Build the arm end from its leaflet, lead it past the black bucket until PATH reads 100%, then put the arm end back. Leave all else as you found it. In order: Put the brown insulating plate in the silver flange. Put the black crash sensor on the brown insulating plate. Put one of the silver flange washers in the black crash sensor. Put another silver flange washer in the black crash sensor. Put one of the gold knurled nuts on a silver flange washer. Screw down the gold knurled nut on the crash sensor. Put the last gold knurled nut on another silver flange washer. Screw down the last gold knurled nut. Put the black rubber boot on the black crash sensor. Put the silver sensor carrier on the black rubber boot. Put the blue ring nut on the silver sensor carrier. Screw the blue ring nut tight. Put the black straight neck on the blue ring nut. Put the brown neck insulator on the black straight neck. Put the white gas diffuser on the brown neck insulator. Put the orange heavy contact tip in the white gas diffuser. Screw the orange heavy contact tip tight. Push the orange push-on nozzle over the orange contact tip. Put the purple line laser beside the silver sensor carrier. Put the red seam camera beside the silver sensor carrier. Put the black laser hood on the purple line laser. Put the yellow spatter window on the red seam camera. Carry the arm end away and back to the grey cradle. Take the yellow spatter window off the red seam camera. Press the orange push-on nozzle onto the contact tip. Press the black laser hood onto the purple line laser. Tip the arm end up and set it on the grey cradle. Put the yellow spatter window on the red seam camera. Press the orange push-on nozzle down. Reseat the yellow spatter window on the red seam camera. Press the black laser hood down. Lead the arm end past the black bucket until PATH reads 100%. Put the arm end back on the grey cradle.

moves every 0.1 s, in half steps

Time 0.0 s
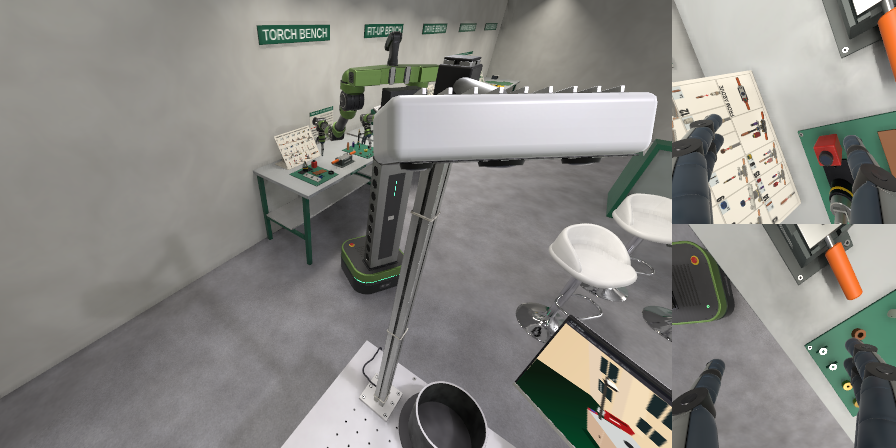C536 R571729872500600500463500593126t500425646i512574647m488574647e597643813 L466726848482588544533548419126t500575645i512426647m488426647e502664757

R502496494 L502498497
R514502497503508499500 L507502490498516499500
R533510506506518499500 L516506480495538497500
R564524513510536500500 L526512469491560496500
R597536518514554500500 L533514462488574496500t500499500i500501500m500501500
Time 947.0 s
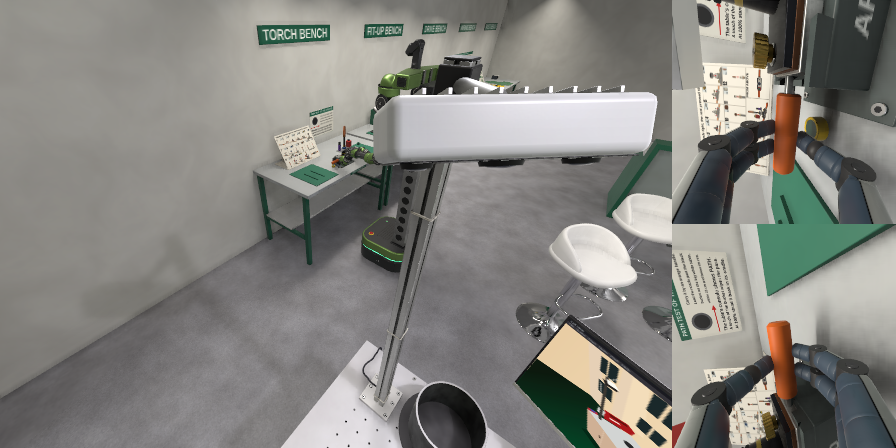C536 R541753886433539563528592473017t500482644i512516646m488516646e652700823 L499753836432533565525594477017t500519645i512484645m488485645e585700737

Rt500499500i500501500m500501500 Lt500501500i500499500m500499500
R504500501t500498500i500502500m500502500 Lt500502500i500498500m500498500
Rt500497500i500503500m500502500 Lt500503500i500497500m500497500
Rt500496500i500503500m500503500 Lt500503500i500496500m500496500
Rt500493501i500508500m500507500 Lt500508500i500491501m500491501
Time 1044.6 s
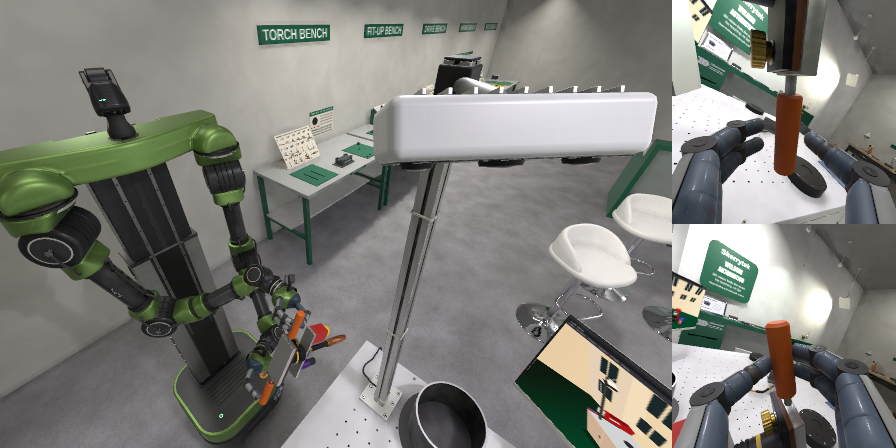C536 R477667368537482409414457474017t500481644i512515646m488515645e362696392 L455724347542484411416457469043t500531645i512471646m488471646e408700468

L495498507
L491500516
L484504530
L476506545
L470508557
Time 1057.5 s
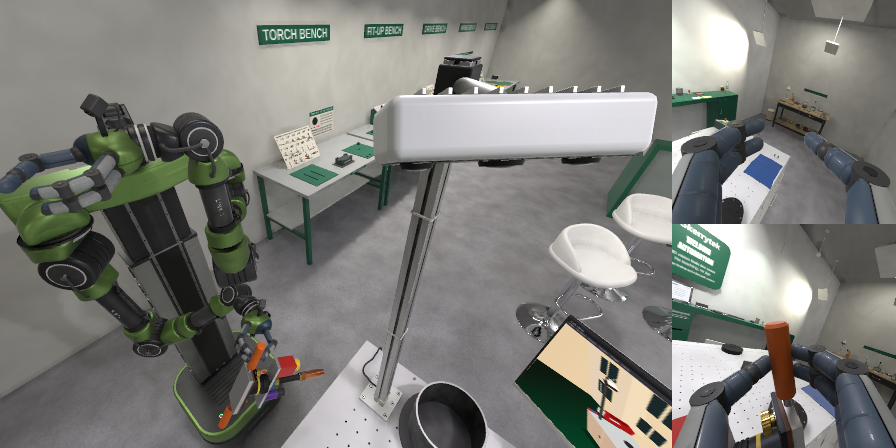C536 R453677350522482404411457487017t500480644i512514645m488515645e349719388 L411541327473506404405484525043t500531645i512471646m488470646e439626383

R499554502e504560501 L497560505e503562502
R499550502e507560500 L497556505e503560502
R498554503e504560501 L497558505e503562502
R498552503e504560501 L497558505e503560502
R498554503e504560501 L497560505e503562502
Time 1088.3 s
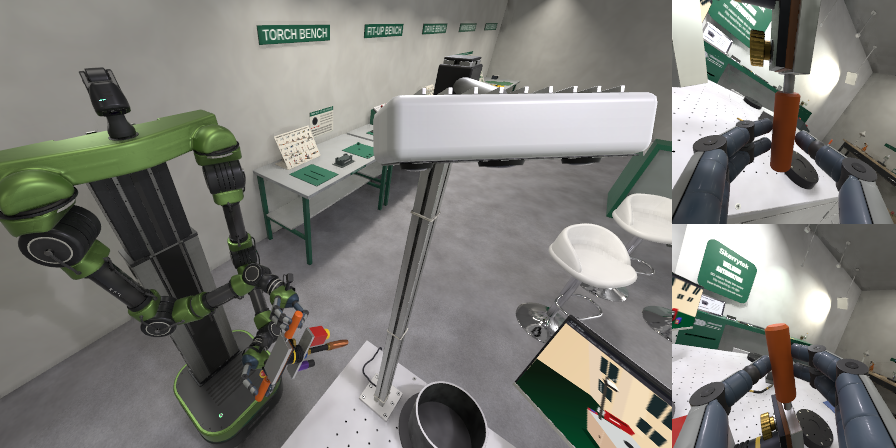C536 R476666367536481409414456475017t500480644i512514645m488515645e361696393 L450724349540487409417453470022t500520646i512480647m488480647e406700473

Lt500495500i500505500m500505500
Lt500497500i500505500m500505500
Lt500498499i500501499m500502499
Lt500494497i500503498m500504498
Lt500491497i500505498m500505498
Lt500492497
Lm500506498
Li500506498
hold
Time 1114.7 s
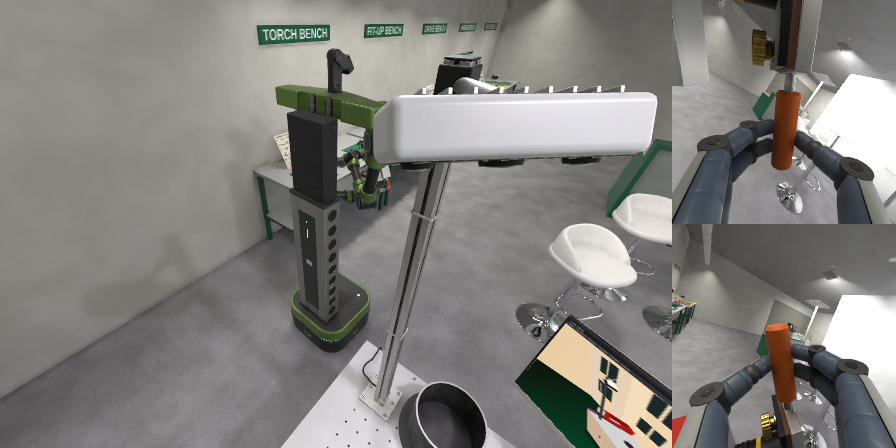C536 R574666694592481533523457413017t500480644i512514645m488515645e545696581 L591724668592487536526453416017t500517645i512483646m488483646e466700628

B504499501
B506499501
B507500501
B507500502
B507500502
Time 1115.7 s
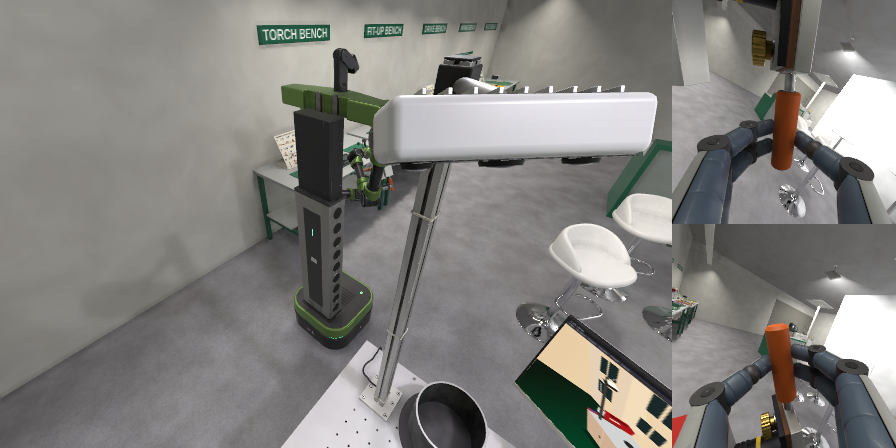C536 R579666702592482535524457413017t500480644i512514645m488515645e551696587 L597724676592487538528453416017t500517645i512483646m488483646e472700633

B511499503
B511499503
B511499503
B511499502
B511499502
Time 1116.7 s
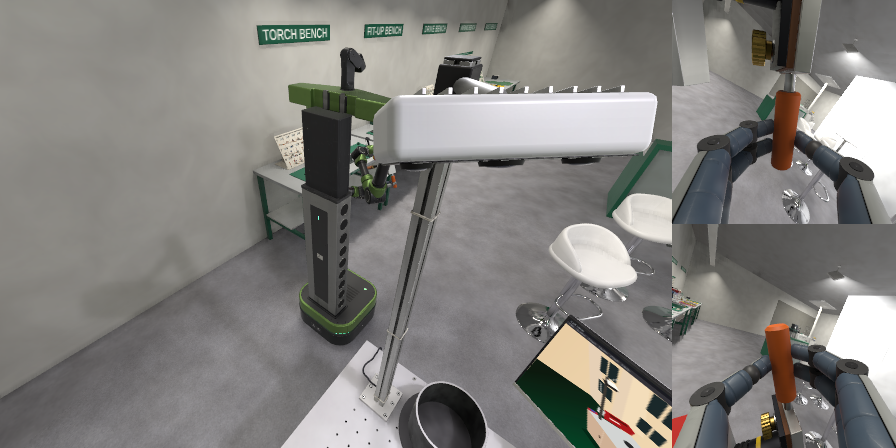C536 R585666711591482536525457414017t500480644i512514645m488515645e558696595 L603724685591487539529453417017t500517645i512483646m488483646e479700640

B508500502
B507500502
B507500501
B506499501
B504499501
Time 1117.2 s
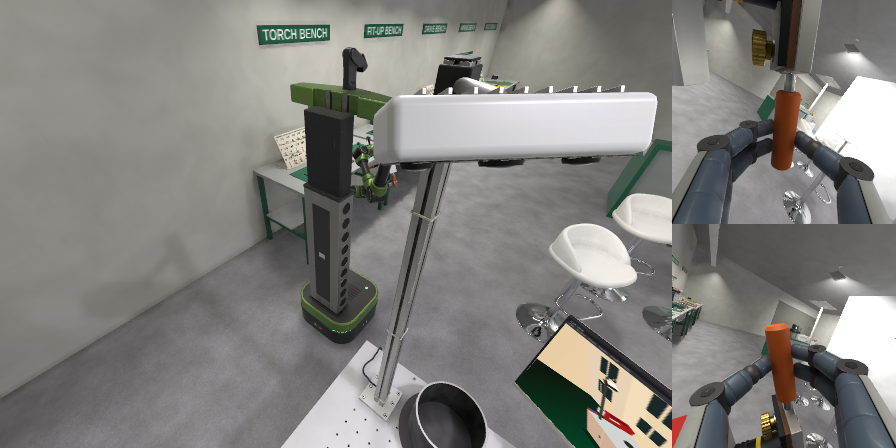C536 R586666714591482537526456414017t500480644i512514645m488515645e561696598 L604724688591487540530453417017t500517645i512483646m488483646e481700643

B503499501
hold
B501500500
hold
B501500500
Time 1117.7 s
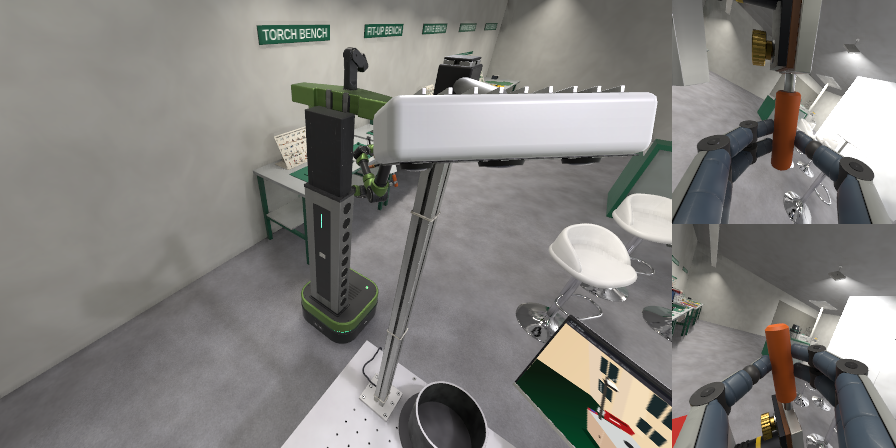C536 R587666714591482537526457414017t500480644i512514645m488515645e562696599 L605724688591487540530453417017t500517645i512483646m488483646e481700643

hold
B501500501
B502500501
hold
B502500500
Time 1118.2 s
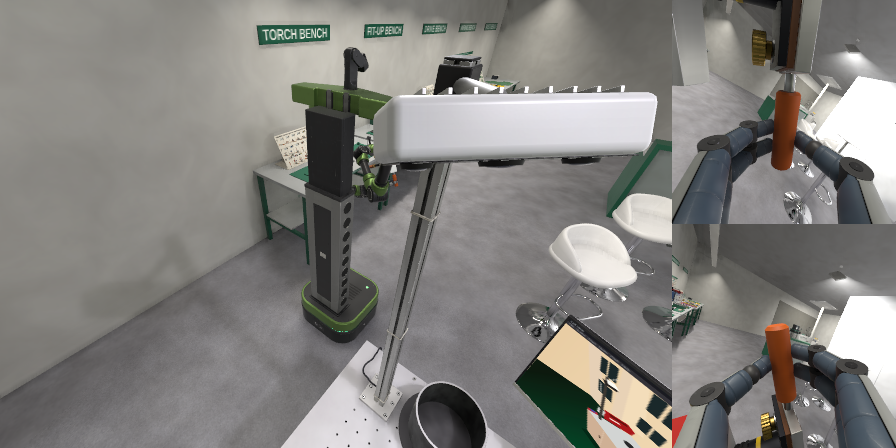C536 R587666715591482537526457414017t500480644i512514645m488515645e562696600 L605724689591487540530453417017t500517645i512483646m488483646e482700644

B503500500
B504500501
B503500501
B503499501
B504499501
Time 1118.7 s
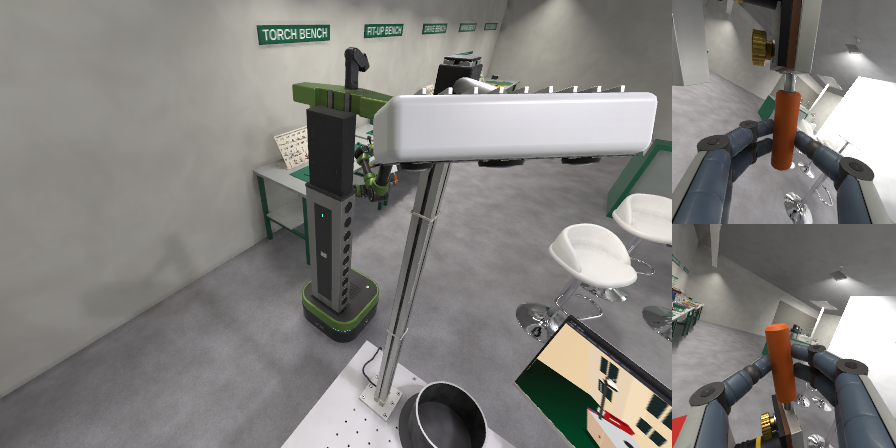C536 R588666716591482537526456414017t500480644i512514645m488515645e563696601 L606724691591487540530453417017t500517645i512483646m488483646e483700645

B505500501
B505500501
B505500501
B505499501
B505500501
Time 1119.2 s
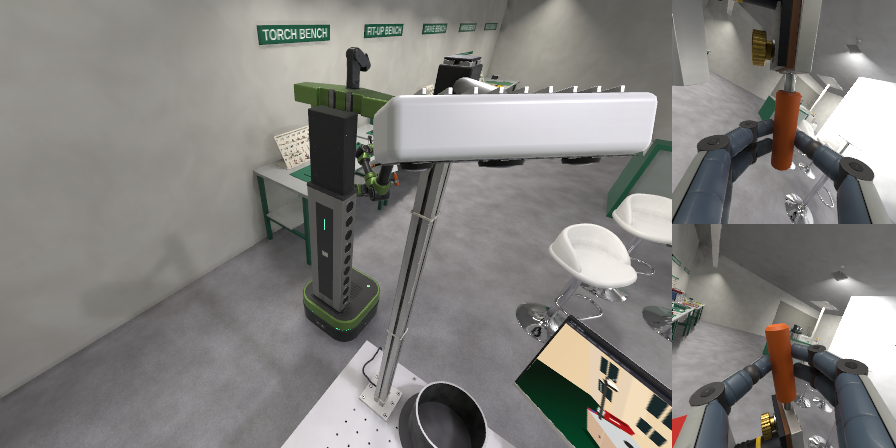C536 R589666718591482537527456414017t500480644i512514645m488515645e565696603 L608724693591487540530453417017t500517645i512483646m488483646e484700647

B505499501
B505500501
B505499501
B506500501
B506499502
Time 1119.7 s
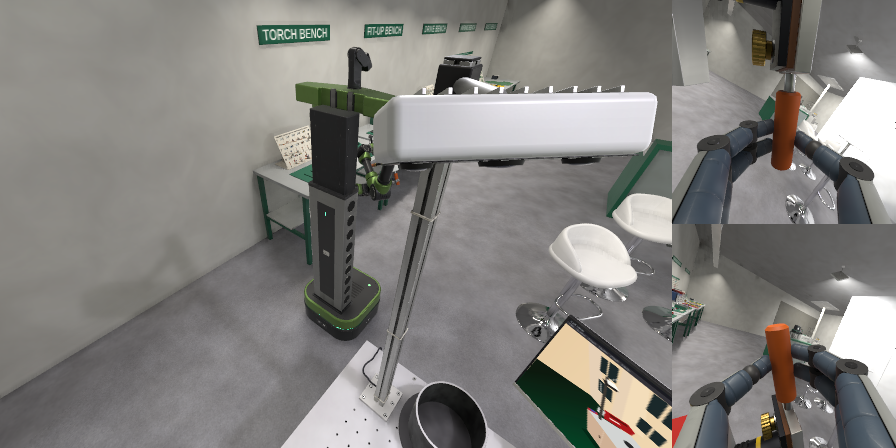C536 R591666720591482538527457414017t500480644i512514645m488515645e567696605 L609724695590487541531453417017t500517645i512483646m488483646e486700648

B506500502
B506499501
B506500501
B505499501
B505500501
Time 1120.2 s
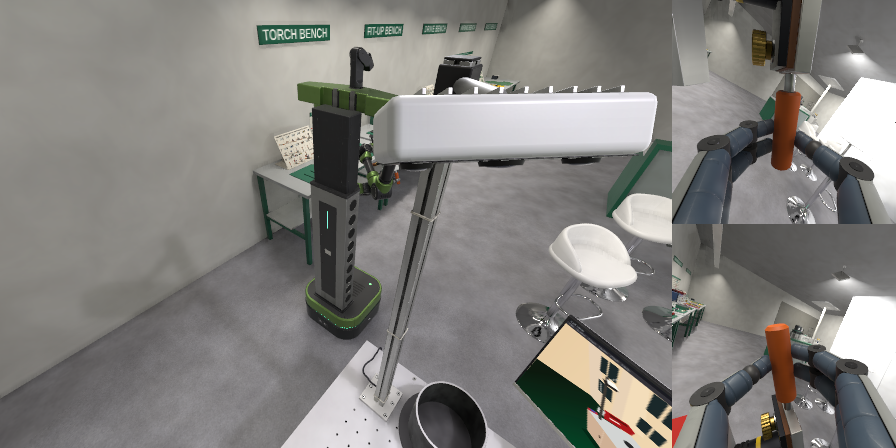C536 R592666723591482538527457414017t500480644i512514645m488515645e569696607 L611724698590487541531453418017t500517645i512483646m488483646e488700650

B506499501
B506500502
B505499502
B505500501
B505499501
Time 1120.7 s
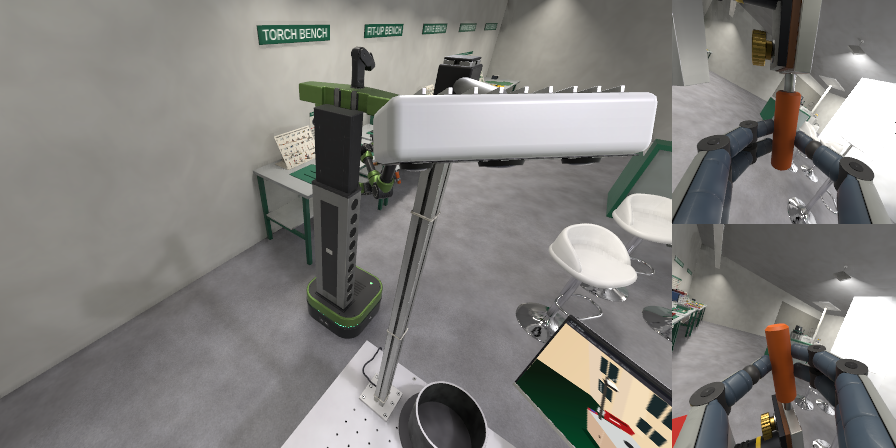C536 R594666725590482539528457414017t500480644i512514645m488515645e571696610 L612724700590487542531453418017t500517645i512483646m488483646e490700652

B505500501
B504499501
B504500501
B504500501
B504500501
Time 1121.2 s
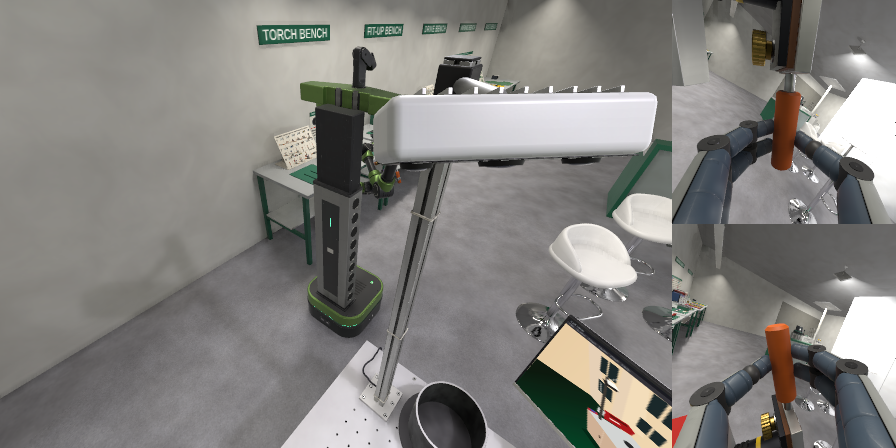C536 R595666727590482539528457414017t500480644i512514645m488515645e572696611 L613724702590487542532453418017t500517645i512483646m488483646e491700654

B504499500
B503499500
B503500501
hold
B502500501
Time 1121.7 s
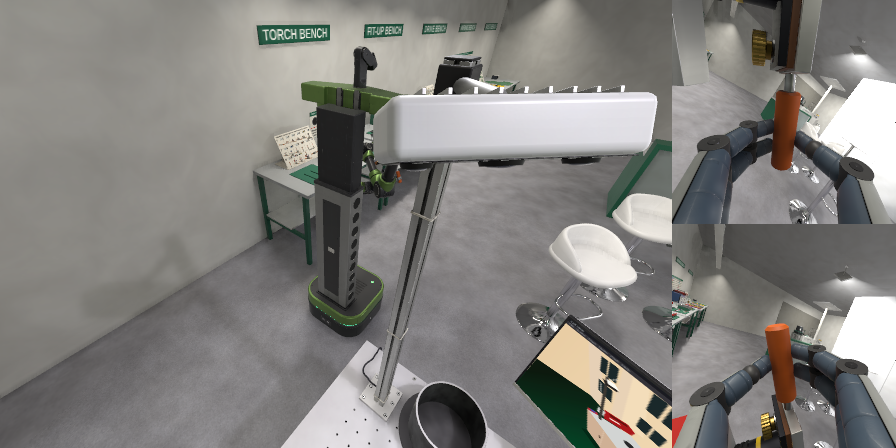C536 R595666728590482539528457415017t500480644i512514645m488515645e573696613 L614724703590487542532453418017t500517645i512483646m488483646e492700655

hold
B502500500
hold
hold
B504499501
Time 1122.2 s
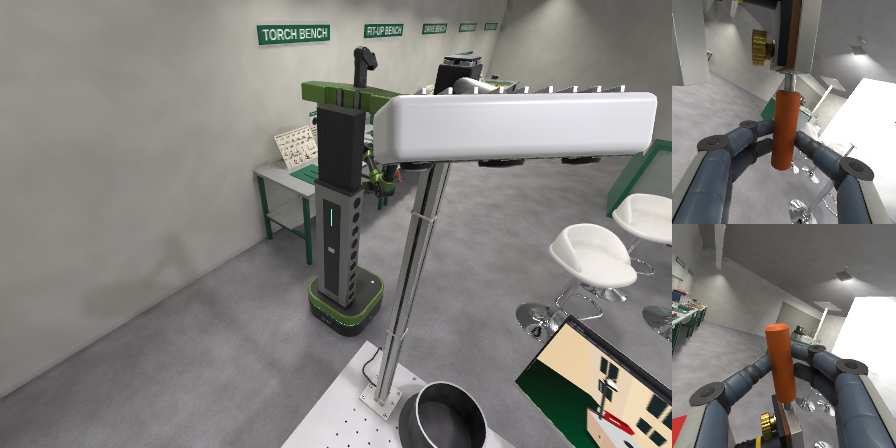C536 R596666729590482539528457415017t500480644i512514645m488515645e574696613 L614724704590487542532453418017t500517645i512483646m488483646e492700655

B515499503
B530498507
B542497509
B548496511
B547496510
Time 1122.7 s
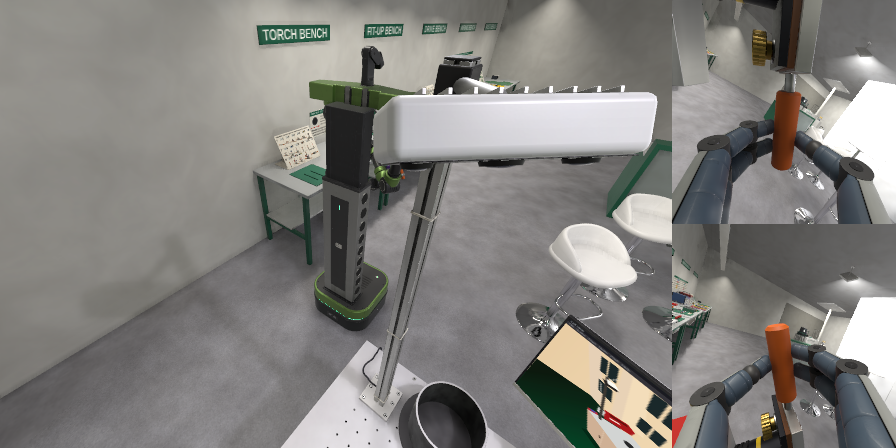C536 R604666745589482542531456415017t500480644i512514645m488515645e584696626 L624724720589488545534453419017t500517645i512483646m488483646e501700666

B539497509
B526498506
B511499504
B504496505
B505492511
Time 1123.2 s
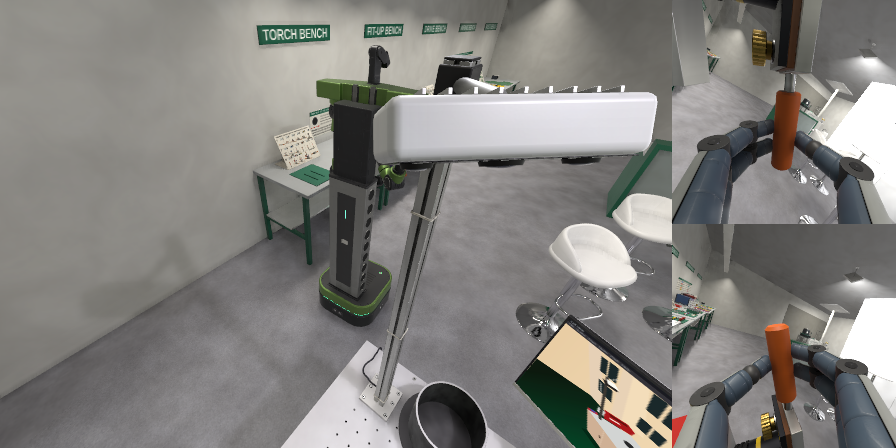C536 R607666752588481544532457416017t500480644i512514645m488515645e592696635 L627724728588487546536453419017t500517645i512483646m488483646e508700674

B511486520
B516480529
B522474537
B527469545
B531465552
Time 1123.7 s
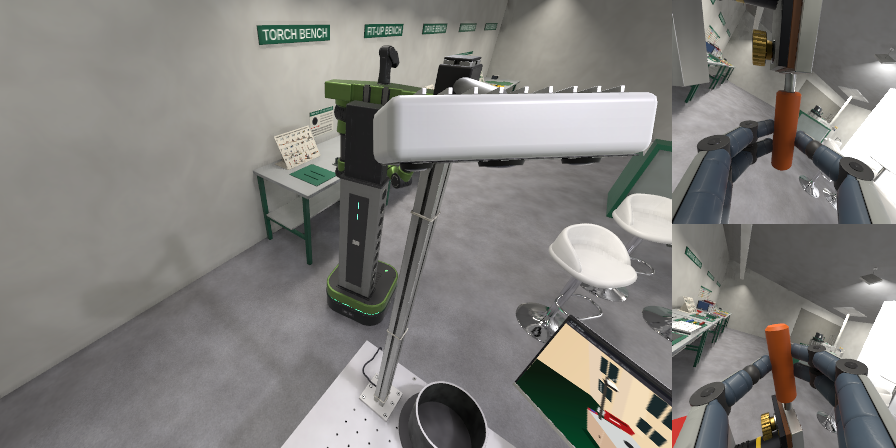C536 R608666762582482554543456421017t500480644i512514645m488515645e604696642 L631724740581487557546453425017t500517645i512483646m488483646e518700672

B534461559
B538457564
B541454570
B544451575
B547448579
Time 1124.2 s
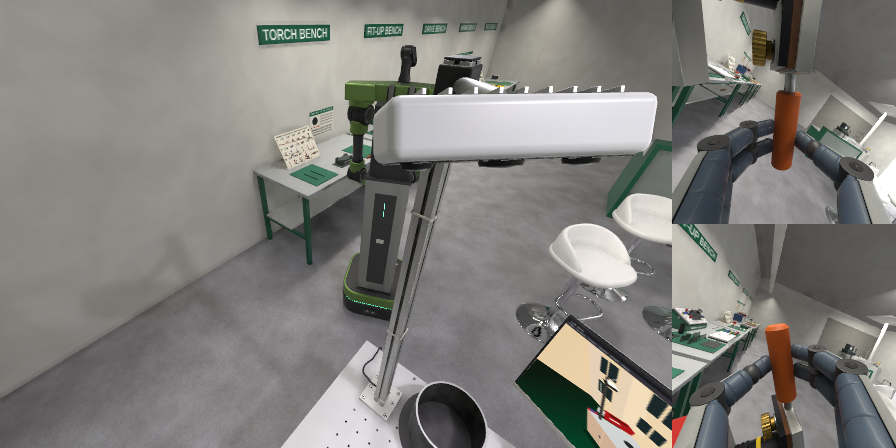C536 R604666778566482572561457433017t500480644i512514645m488515645e628696661 L631724763565487575563453438017t500517645i512483646m488483646e537700669

B550446582
B551445585
B552444586
Ri500478490m500478490 B552443587
B552444587
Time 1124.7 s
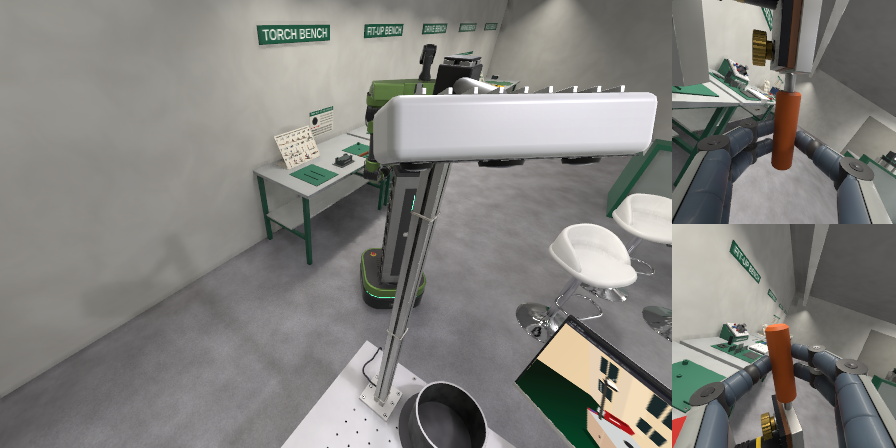C536 R594666797542482589578457455017t500480644i512514645m488515645e652696693 L624724791539487591578453459017t500517645i512483646m488483646e562700674

B552445586
B551445583
B549446581
B546449578
B544452574
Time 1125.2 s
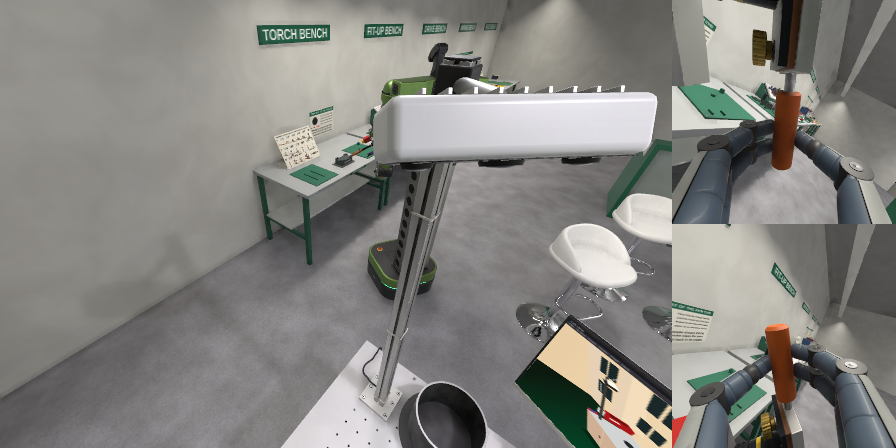C536 R579666813514482597588457479017t500480644i512514645m488515645e664696729 L610724815512487599587453484017t500517645i512483646m488483646e584700684

B540455568
B537459562
B533463556
B529467550
B524471543
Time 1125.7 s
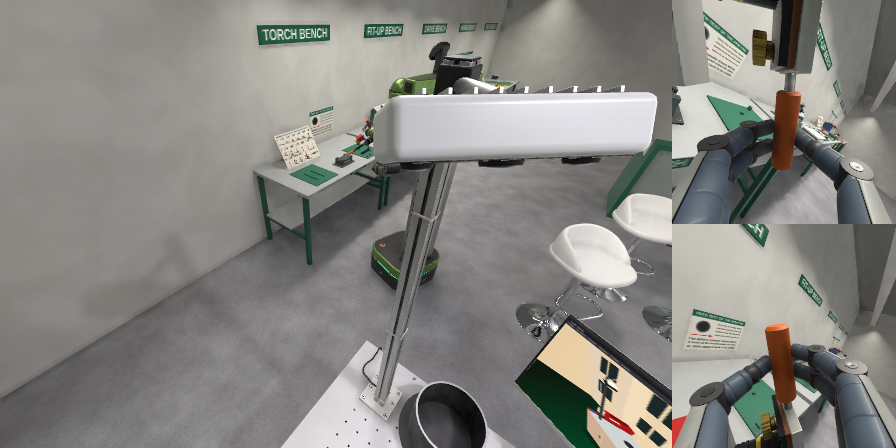C536 R566666820494482598590457497017t500480644i512514645m488515645e667696757 L596724829491487599588453502017t500517645i512483646m488483646e598700696

B519476534
B515482526
B510488518
B505494510
hold
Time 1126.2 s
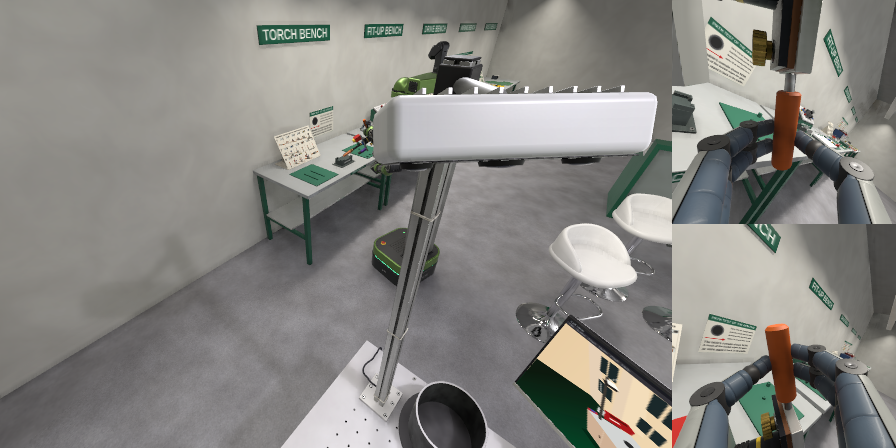C536 R561666822487482597590457504017t500480644i512514645m488515645e666696768 L590724833484487598588453508017t500517645i512483646m488483646e603700702

B501499501
B501498502
B502497503
B503497505
B504496506
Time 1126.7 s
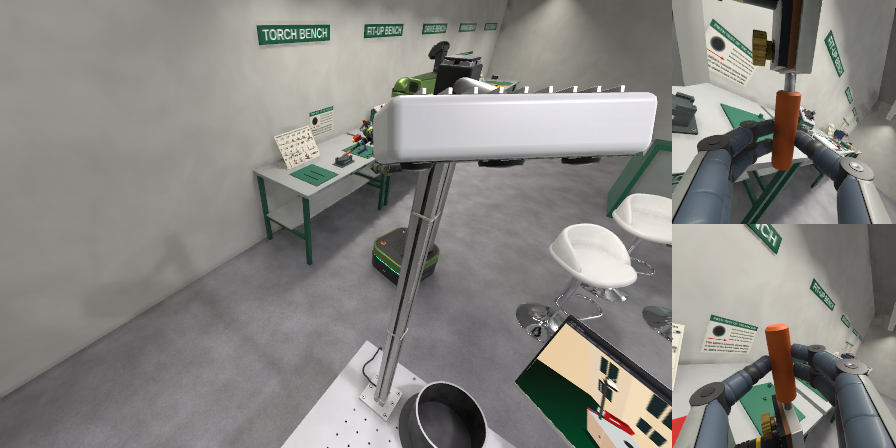C536 R560666822486482597590457505017t500480644i512514645m488515645e666696770 L589724833483487598588453509017t500517645i512483646m488483646e603700703

B504495507
B504494508
B505494509
B506493510
B506493511
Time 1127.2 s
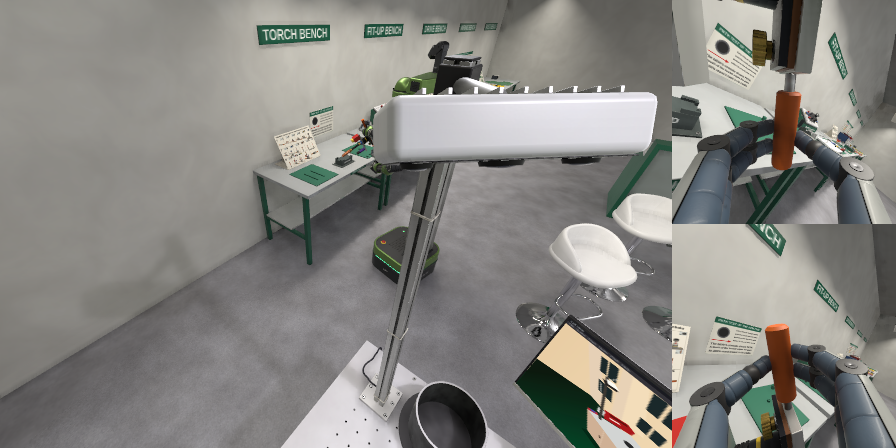C536 R558666822483482597590457508017t500480644i512514645m488515645e665696774 L587724835480487597587453512017t500517645i512483646m488483646e605700705

B506492512
B506492512
B507491512
B507491512
B507491513
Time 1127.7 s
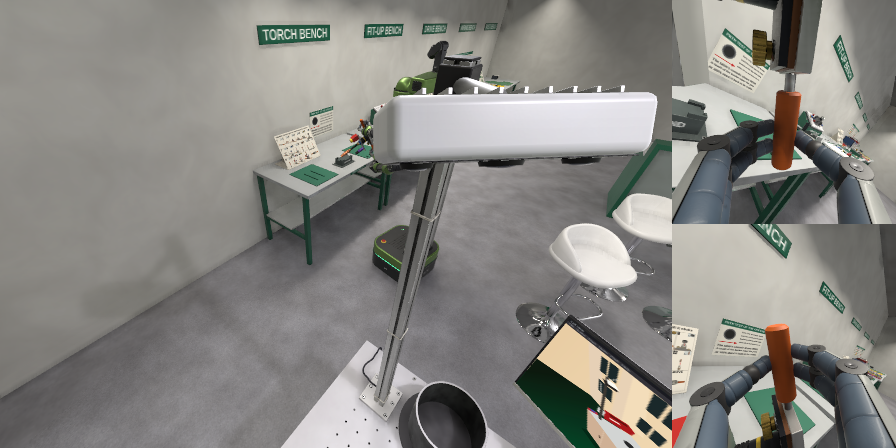C536 R555666823479482596589457511017t500480644i512514645m488515645e664696779 L583724837476487596587453515017t500517645i512483646m488483646e607700708

B507491513
B508491513
B507491512
B507492512
B506492512
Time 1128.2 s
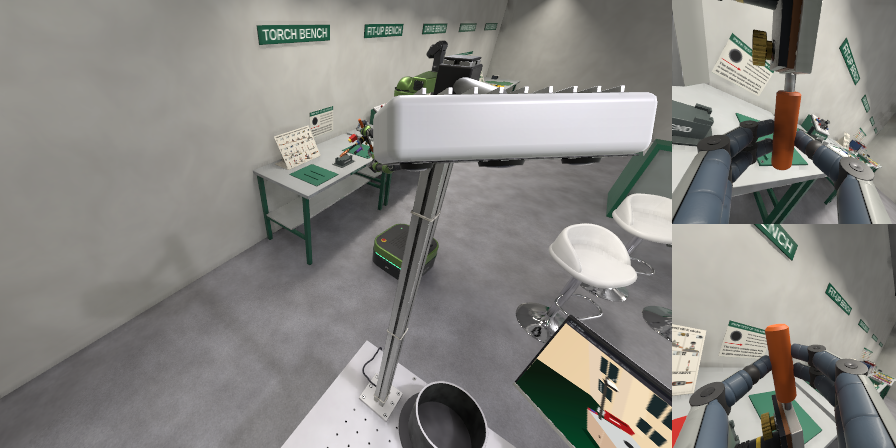C536 R552666824475482595589457515017t500480644i512514645m488515645e663696785 L580724839472487595586453519017t500517645i512483646m488483646e609700711

B507492512
B506493511
B506493510
B505494509
B504494508
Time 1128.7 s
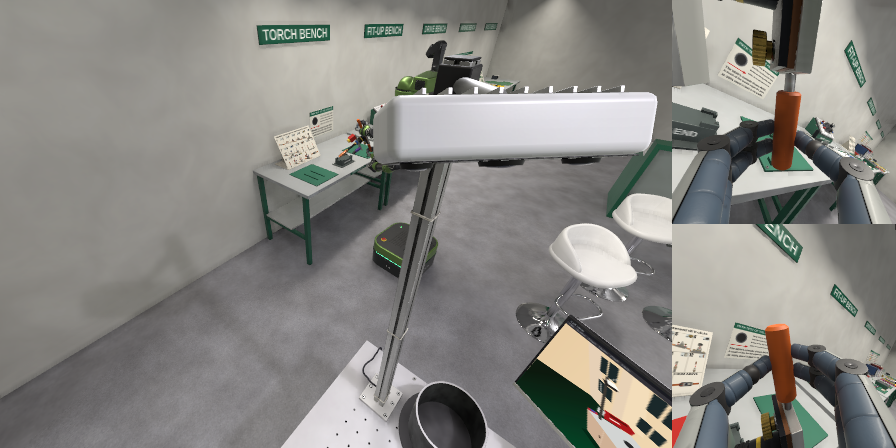C536 R549666825471482594588457519017t500480644i512514645m488515645e662696790 L576724841468487594585453523017t500517645i512483646m488483646e611700714

B504495507
Rt500530485i500478489 B503496506
B503497505
B502498503
B501498502
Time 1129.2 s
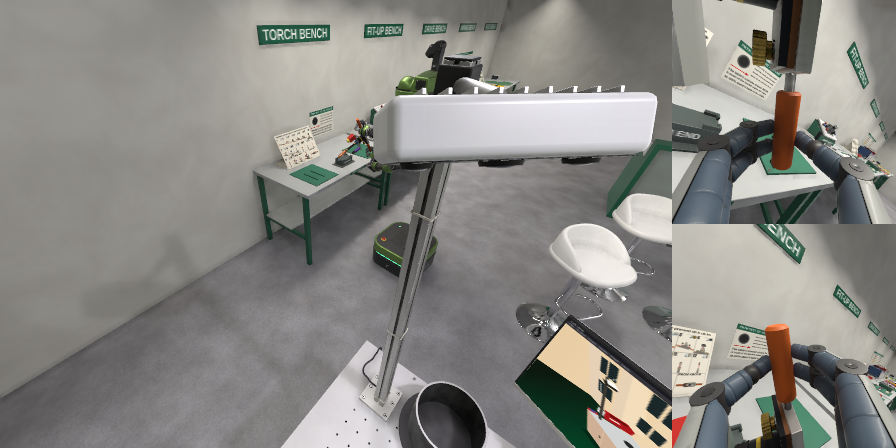C536 R548666825469482593588457520017t500480644i512514645m488515645e661696792 L575724841467487593585453524017t500517645i512483646m488483646e611700715

hold
hold
B501499501
B502498502
B502498504
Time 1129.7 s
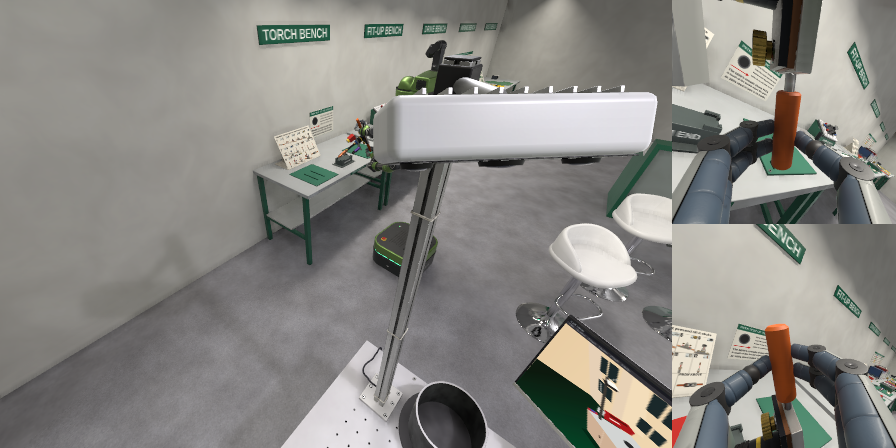C536 R548666825469482593588457521017t500480644i512514645m488515645e661696793 L575724841466487593585453524017t500518645i512483646m488483646e612700716

B502498504
B503497505
B503496505
B503496506
B503496506
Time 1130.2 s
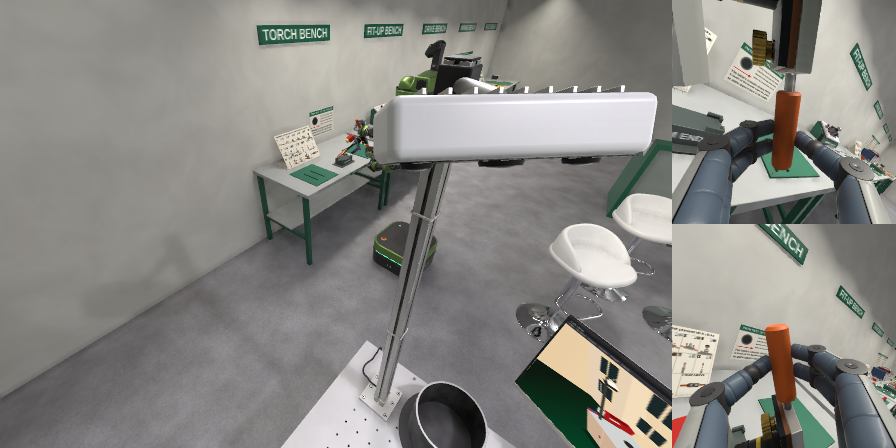C536 R546666825467482593587457522017t500480644i512514645m488515645e660696795 L573724842464487593584453526017t500517645i512483646m488483646e612700717

B503496506
B503496506
B503496506
B503496505
B503496504
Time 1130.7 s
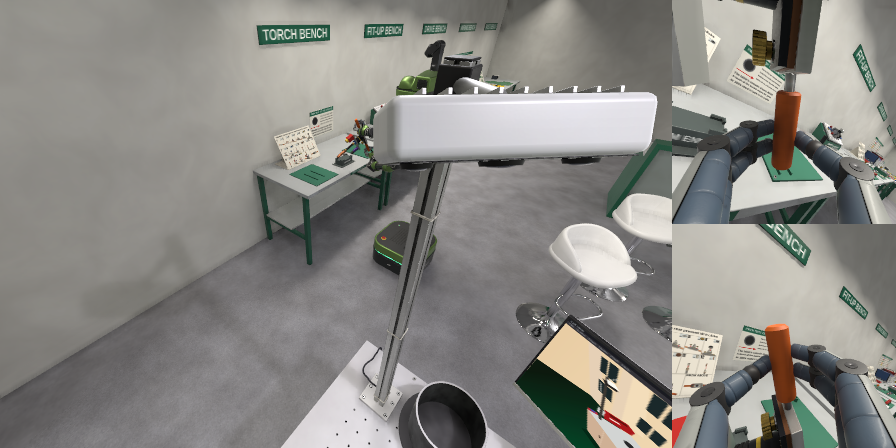C536 R545666825465482592587457524017t500480644i512514645m488515645e659696797 L571724843463487592584453528017t500517645i512483646m488483646e613700718

B503497504
B502498504
hold
hold
hold
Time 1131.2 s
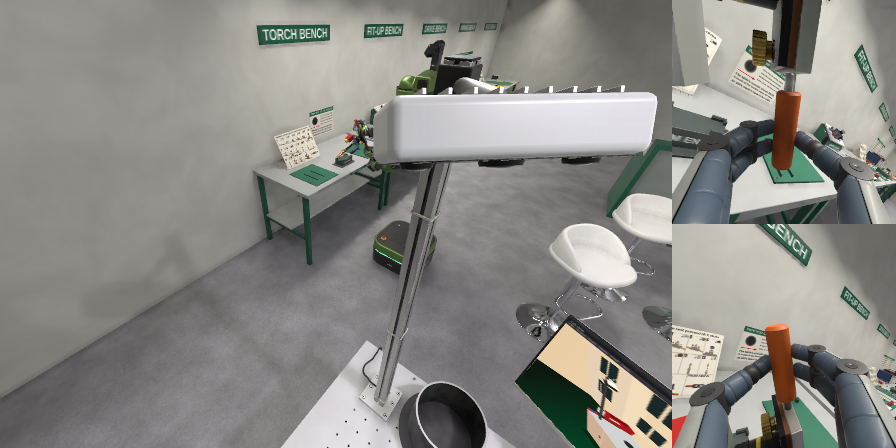C536 R544666825465482592587457525017t500480644i512514645m488515645e659696798 L570724843462487592583453528017t500517645i512483646m488483646e613700719

hold
hold
hold
B501500500
B509501501
B522502502
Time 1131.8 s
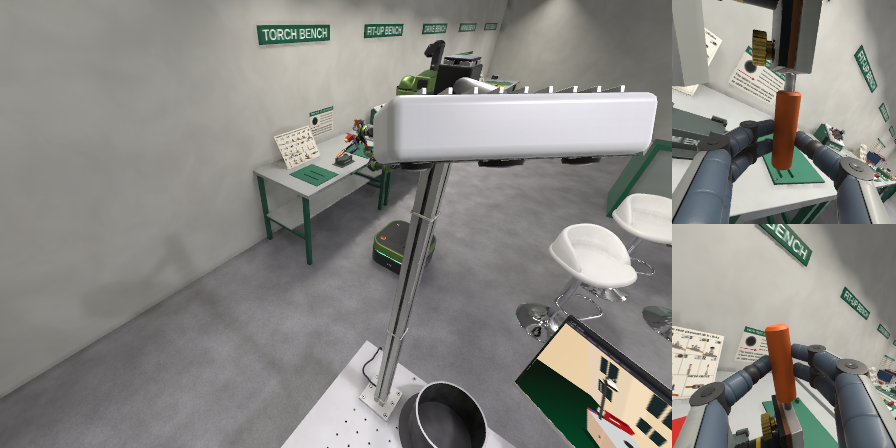C536 R543666826465481592587457525017t500480644i512514645m488515645e658696799 L569724843462487591584453528017t500518645i512484646m488483646e612700719

B536502503
B545503503
B550503504
R498496506500500500500 B549504504
B542503504
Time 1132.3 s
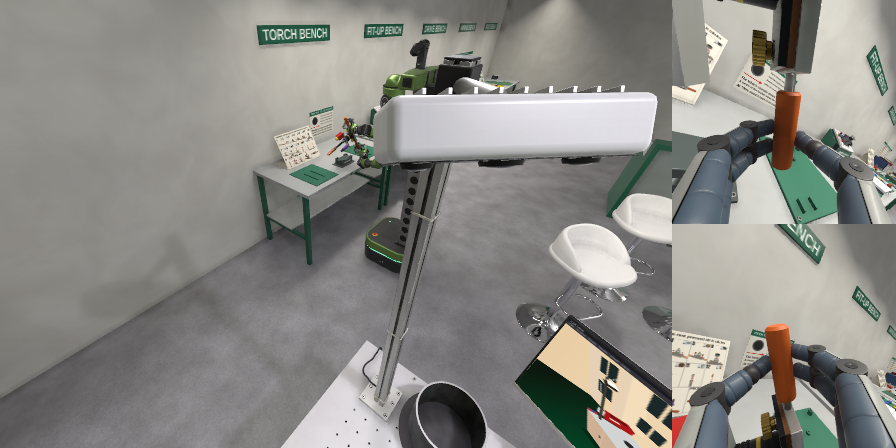C536 R522667840463482591586456526017t500480644i512514645m488515645e640696812 L548725857460488591583453530017t500518645i512484646m488483646e595700732

R513488492 B529502502
B514501501
hold
hold
hold
